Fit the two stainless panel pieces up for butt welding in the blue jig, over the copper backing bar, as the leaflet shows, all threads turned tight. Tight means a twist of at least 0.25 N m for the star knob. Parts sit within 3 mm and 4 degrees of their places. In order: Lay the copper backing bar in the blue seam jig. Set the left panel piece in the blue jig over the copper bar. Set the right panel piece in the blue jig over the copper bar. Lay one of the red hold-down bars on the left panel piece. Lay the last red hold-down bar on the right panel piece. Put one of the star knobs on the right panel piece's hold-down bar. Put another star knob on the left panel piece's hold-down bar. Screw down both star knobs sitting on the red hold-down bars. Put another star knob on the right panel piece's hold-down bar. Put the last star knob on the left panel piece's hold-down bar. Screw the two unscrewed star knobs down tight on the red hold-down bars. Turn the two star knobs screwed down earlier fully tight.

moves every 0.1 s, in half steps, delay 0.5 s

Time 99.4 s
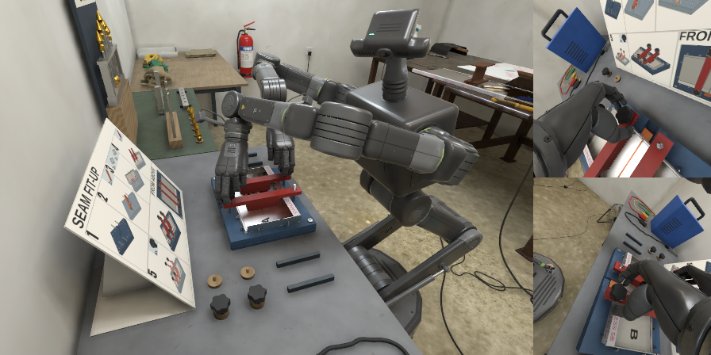C533 R517612439500600500536500407040t515519624i524574625m506574625r491540566l478539560e500571536 L478612406500600500497500600040t515481624i524426626m506426626r490460566l479460559e536554382

R504496499498592501500t503518496i499490498m500491497r500500497 L504496499500592500500t500491498i499507498m500507498r500500497e533466440
R503498498498590501500t503520494i499488497m500489496l501500497 L503498498502590499500l500500497
R503496498500590500500t502516496i499489498m500490497r500500497 L502498499502590499500t499488497i499509498m500507498r500500497
R503496498500588500500t502512497i499492498m500492498r500500497l501500497e501448468 L502498499501588502500t499486497i499510498m500508498r500500497l501500498
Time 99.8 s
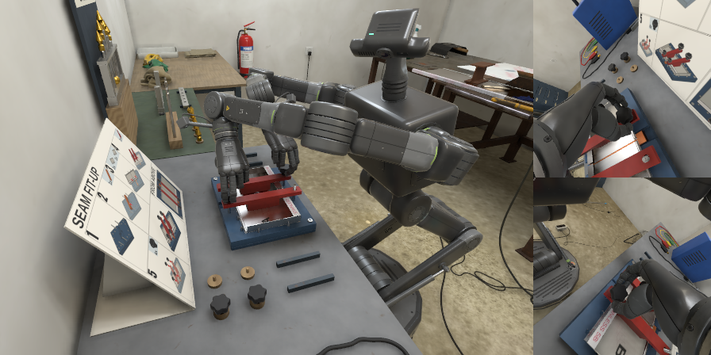C533 R517612439501600500548500412033t514523624i524571626m506571626r491540566l478539560e500572536 L478612406500600500485500599033t515477625i524430626m506428626r490460566l479460559e536554381

R502496496500590500500e496442450 L502496499501588502500l501499498
R502498499500596500500t503513497r500500497l500500498 L503496498501594502500i499508499r500500497l500499498
R502498499500600500500m499493498l500500498e496440402 L503498498500598500500t500488497i499507499m500506498l500500498
R502498499500604500500 L502498499500602500500t499490498i500506499r499499497l500500498
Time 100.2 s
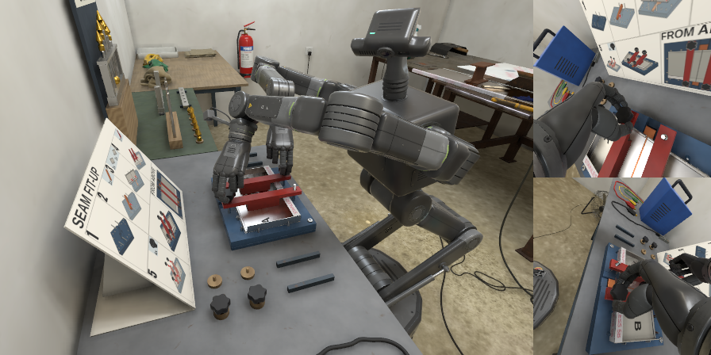C533 R517613439500600500484500401030t514525624i524570625m507570625r491540563l479539557e503563539 L478612406501600500549500587031t516476624i524430625m506430625r491460563l479460557e543549368

R502496499500602500500t502513497i499494499m499494498r499501497l500501498 L502498499502600499500t499491498i500505499m500504499l500500498
R501498497500596500500e511462393 L502498499503594501500t499492498
R502498499501592502500m500495498 L502498499503590501500t499493499i499504499m500503499r500499499l500499499
R502496499501588502500t503513498i499495499r500501499l500501499e529456417 L500498500500586500500t499494499i499503499r500498500
